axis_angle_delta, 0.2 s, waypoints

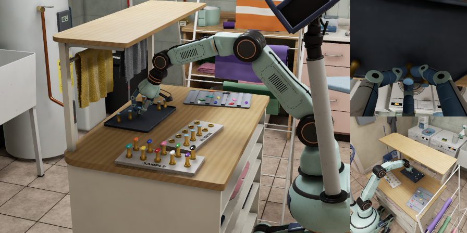R 678 -47 888, 45 -3 -89, 42 89 18, 7, tips 0 -11 146, 10 6 146, -10 6 145. Base. Camera -60 1735 1600, 29 -89 -36, -95 -31 0

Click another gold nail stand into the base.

position: -1.6 1.6 1.0; rotation: -0.16 0.98 -0.10 0.3; gripper: 0.0; thumb: 0.0 0.8 -0.4; index: -1.0 -0.7 -0.6; middle: 0.7 -0.4 -0.3
base: 0.0 0.0 0.0
